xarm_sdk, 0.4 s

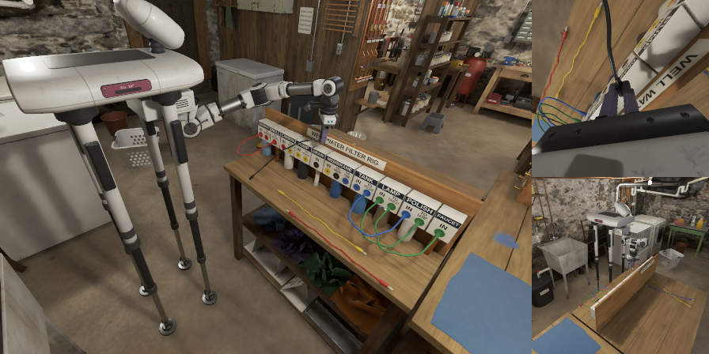R 626 -467 1137, 1 0 -100, 66 75 0, 11. Base. Camera -216 -997 1625, 56 58 -59, 74 -67 4
arm.set_servo_cartesian([626.1, -467.4, 1137.5, 179.9, 0.4, 138.6])
arm.set_gripper_position(87)
base.move(0.0, 0.0, 0.0)

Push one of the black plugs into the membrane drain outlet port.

arm.set_servo_cartesian([588.3, -534.4, 1068.3, 180.0, 5.6, 167.0])
arm.set_gripper_position(0)
base.move(0.1, 0.0, 0.0)
